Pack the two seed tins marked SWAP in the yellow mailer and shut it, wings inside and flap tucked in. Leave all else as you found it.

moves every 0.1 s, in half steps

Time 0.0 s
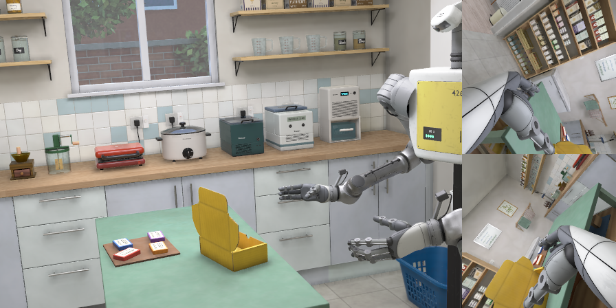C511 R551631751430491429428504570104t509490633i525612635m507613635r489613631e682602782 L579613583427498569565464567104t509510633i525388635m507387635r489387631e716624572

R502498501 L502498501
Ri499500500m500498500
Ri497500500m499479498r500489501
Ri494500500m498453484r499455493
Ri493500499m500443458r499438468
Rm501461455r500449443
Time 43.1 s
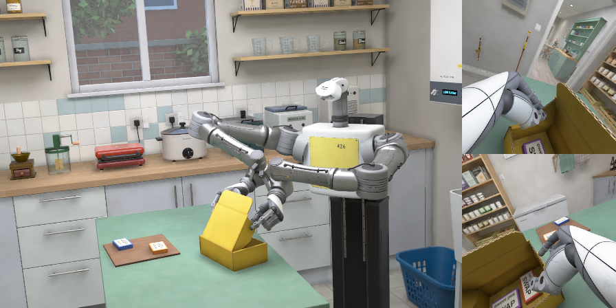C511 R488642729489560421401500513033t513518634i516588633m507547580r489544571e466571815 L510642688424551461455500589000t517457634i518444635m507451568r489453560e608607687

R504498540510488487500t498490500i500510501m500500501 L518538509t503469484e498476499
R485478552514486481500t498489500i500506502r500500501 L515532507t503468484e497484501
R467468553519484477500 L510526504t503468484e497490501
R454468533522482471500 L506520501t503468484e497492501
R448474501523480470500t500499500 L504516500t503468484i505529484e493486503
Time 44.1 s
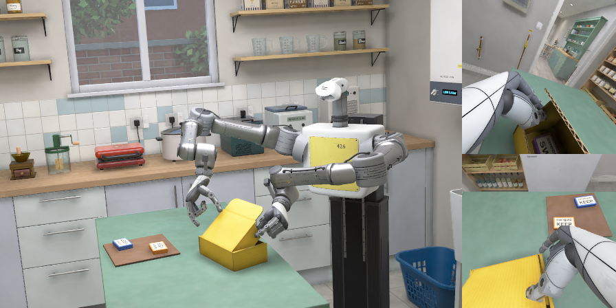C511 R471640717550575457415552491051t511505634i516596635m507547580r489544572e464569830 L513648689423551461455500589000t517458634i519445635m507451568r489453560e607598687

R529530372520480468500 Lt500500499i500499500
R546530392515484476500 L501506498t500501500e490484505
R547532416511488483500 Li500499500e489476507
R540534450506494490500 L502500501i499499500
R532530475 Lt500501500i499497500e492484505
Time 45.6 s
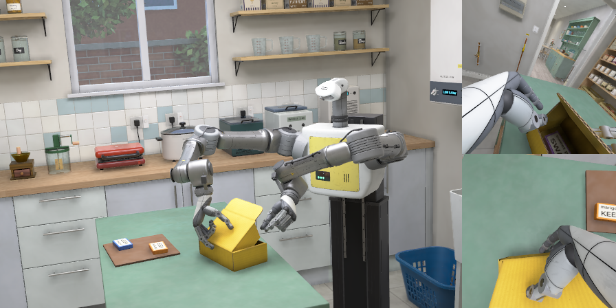C511 R482650695567569471426567489050t511505634i516596635m507547580r489544572e470584799 L522643696425554463460507592003t516463634i517436636m507453579r489457571e604579691

L533436558475526473500i501507499e497410528
L516432554472530469500t501496500i501507499
L501434552471532468500t501496500i501505500
L484438549470532469500i500503500
Rt500502501 L469444547471532470500t501496500
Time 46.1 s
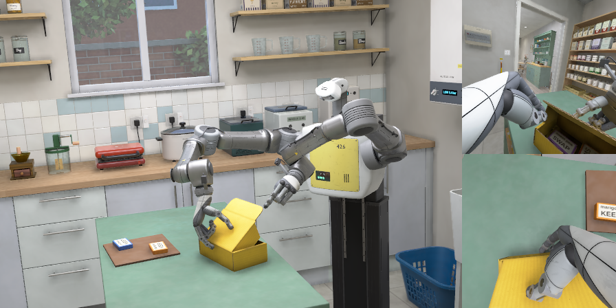C511 R482650695567569471426567489050t511505634i516596635m507547580r489544572e470584799 L523628709431565467492538592000t517458634i518444636m507453580r489457571e603557700

L459452543475530473500t501496500
L458464542477526476500t500496499i501505499
L465482535483518485500t500496498i501506498m500500497r500500498
L474496524491510492500r500500497
L487500513t500496499i500502499m500500497r500500497
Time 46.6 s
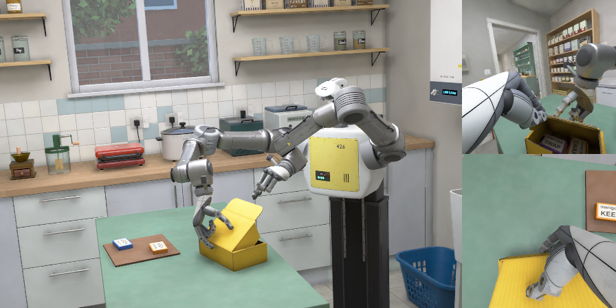C511 R482650695567569471426567490050t511506634i516596635m507547580r489544572e470584799 L514622718437571468513551585000t517459635i518447635m507453577r489457569e598548709

Lt501494499i500501500
Lt501494499
Rt501502499 L503498499t501496499i500499500m500500501r500500501
Lt501494498i501503499
Lt501496499i501502500m500499500r500499500
Lt501497499i500499500m500500501r500499500
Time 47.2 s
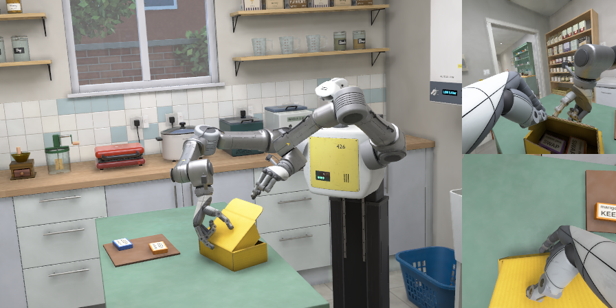C511 R482650695567569471426567489050t511505633i516596635m507547580r489544572e470584799 L513622718436570468513550585000t517458635i519445635m507453577r489456568e597548709

Lt501494498i500503499
L503500499m500500499r500500499
L497508493m500500497r500500498
L488516488r500500498
Rt500502501 L485518486m500500498
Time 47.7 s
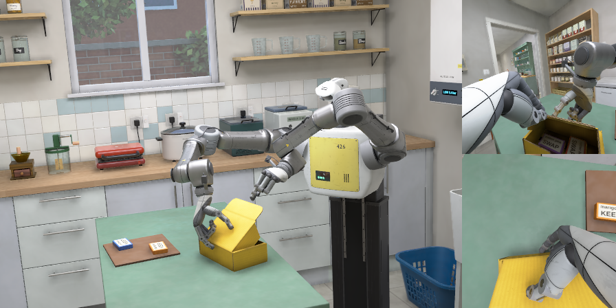C511 R482650695567569471426567489050t511505633i516596635m507547580r489544572e470584799 L512624717436570468513550585000t517456634i518444636m507453575r489456567e596550709

L486518489r500500499
R503500499502500497500 L489518491498500503500t501496499
R501498498507500493500 L494522494t501494498i502509497
R496498495510500487500t500501500 L493530493498500503500t502492498i502510497m500500499
R494498494511500486500 L489536491497500505500r500500499
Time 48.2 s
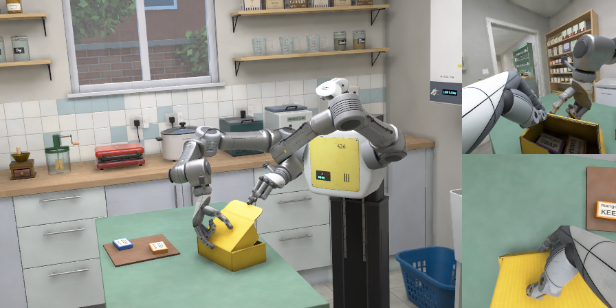C511 R482649695569567473429570491048t512508634i517598635m507547580r489544572e471586797 L510628716435569468513552585000t517457634i519445636m507453574r489456566e593554708

R498500496508500486500t500499500 L493542493496500507500
R501500498506500490500t500498500i498495501 L496546495496500507500i501508497m500500499
R504502500504500493500i497494501 L498550499496500507500
R508502503i497493501 L498550499t501490497i500506498e464532516
R510500504499500502500i498495500 L498550499497498505500t501490497i500505498e459518529
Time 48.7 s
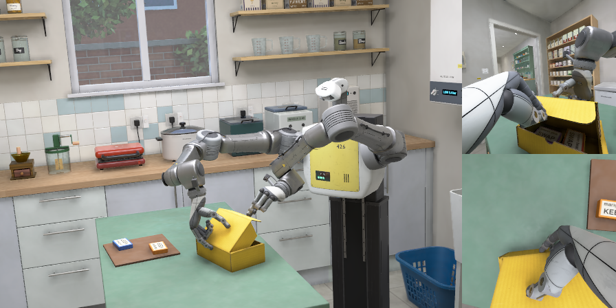C511 R480649694574563476435576495050t511506634i517597636m507547580r489544572e472588794 L508638715432564466510555583000t517458635i520450634m507453573r489456565e587562709

R511500505497500505500 L498542499497498505500t501496499i499496501m500500501e458514533
R511500505496500507500i498496500 L498534496m500500503r500500503e468516525
R511500505496500507500 L492524490t501486496i501507497r500500502e480510518
R511500505497500505500 L485514486t502485495i502510496m500500499r500499499
R510500504498500503500 L482508487t502485495m500500497r500500497
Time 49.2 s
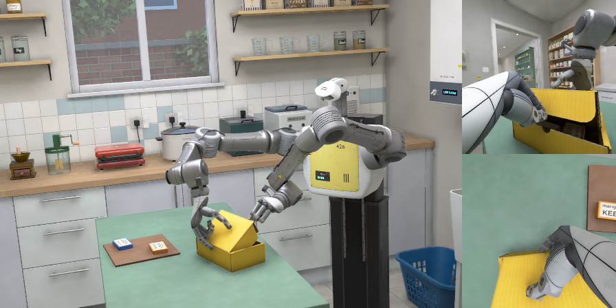C511 R481649694571566474430571492050t511506634i516597635m507547580r489544572e471586797 L506647713430562464508556582000t517458635i519447635m507453575r489455566e580564715

R510500504498500503500 L482504487501500498500t502485495m500500497r500499497
Ri499495500 L486502489502500497500t502486495m500500497r500499497
L491500492t502486495m500500497r500499497
R507502504500500500500t500502500i501495500m500500499r500500499 Lt501489497i500507498m500500497r500499497
Rt500507500i501491501m500500497r500500497 Lt501494498i499502499m500499498r500500499
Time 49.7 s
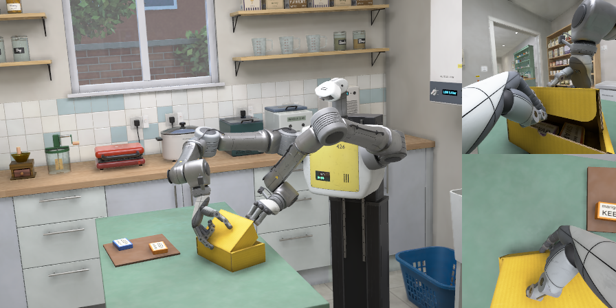C511 R481649694569567473429570491050t511506634i516596635m507547580r489544571e470586798 L503648711431564465509555583000t517458635i519447635m507453569r489454561e580565715

Rt500510500i501489501m500500496 Lt501494498m500499501r500501502
R508500503501498503500t500507500i500493500r500500497 Li500501499m500500503r500501503
R511502505496496510500t500502500i500495500m500500497r500500497 L503500499502500497500t501494498m500501504r500501503
R513504506493492519500t499500500i499497500m500500497r500500497 L504502500504500493500
R515506507491492525500t499498500i499498500m500500497r500501497 L506504501506500490500i500501500r500500501
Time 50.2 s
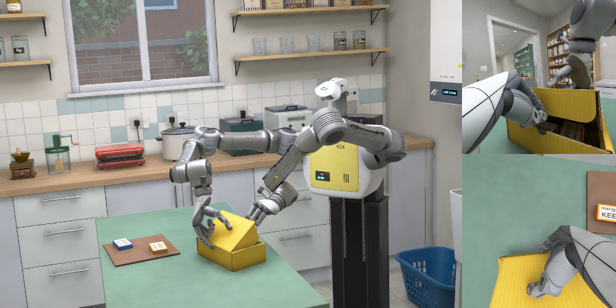C511 R482650695567569473427567489045t512509634i517595636m507547575r489544567e470584799 L503649711432565466510554583000t517459635i519447634m507453572r489455564e580565714

R515506507492492528500t500501500i500497500m500500499r500501499 L505506503508500486500t501494498r500500501
R515508507492492528500t499500500m500500501r500500501 L505506503511500483500i501500500
R513510506491494530500m500500502r500499502 L507502504511500486500t501495498m500500501
R512512507490494531500i500499500m500500503r500499503 L510498506508500491500
R512512507492494532500i500499500 L514494508t501495498i500499500
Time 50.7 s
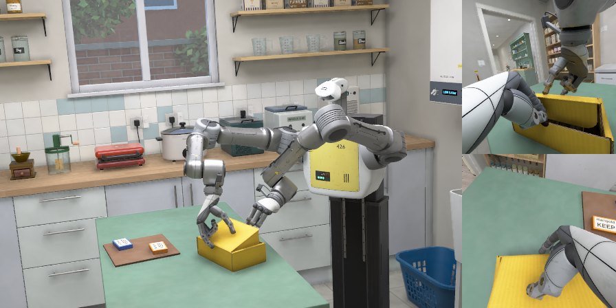C511 R483651695550581470413546479045t512509634i516593636m507547576r489544567e471577800 L505652712441576471516545588000t517460635i520448634m507453574r489455565e583562713

R510516506493496531500t500499500i500502500m500500502 L521490508
R509516505493496531500i500499500r500500501e519468481 L526484504t501495498i500497501
R507516504491496530500t500499500i500502500m500500501 L537474490t498509502i498483505m500500501r500500502
R508512503491498530500t500498500i500502500m500500503r500500503 L550460472t494535503i497459504m500500504r500501504
R510512504493498526500 L557448453t492549499i498447497m500500506r500501505
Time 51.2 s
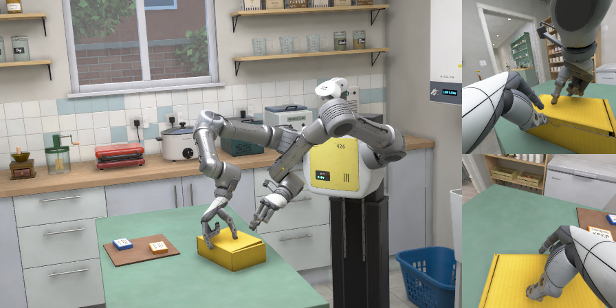C511 R484655696531589465406523475049t511506634i516595636m507547578r489544570e475569797 L512647711441576472516545588016t515472637i517426639m507453575r489456567e588557710

R508506503496498518500 L549450451t494541495i499460494r500501504
L528472470t497522495i500480495
L507490493t499508498
Li500499500
R499500502500500500500 L502500501t500499500
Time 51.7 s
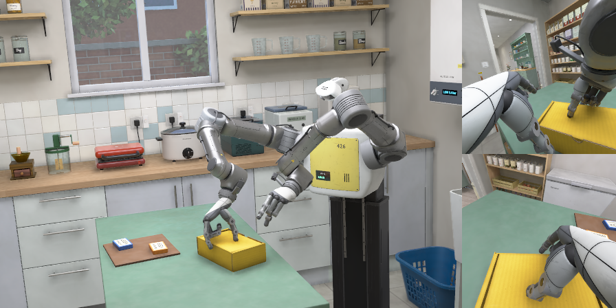C511 R484655696525590464405516474049t511506634i516596636m507547580r489544571e476567796 L518640704441576472516545588076t508512632i517386633m507453580r489457571e597551707

Rt500499500 Li500501501
L504498500
hold
Lt500499500i500501500
R504500500 L503496499i500499500
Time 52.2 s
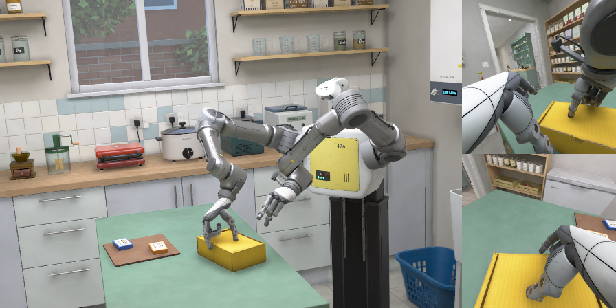C511 R484655696525590464405516474050t511505634i516596636m507547580r489544571e476567796 L519640704442576472516545588073t509511632i517390635m507453580r489457571e598551707

R506502501499500506500 L506492494
R508502503497500508500 L509488494
R508504503 L508492495
hold
hold
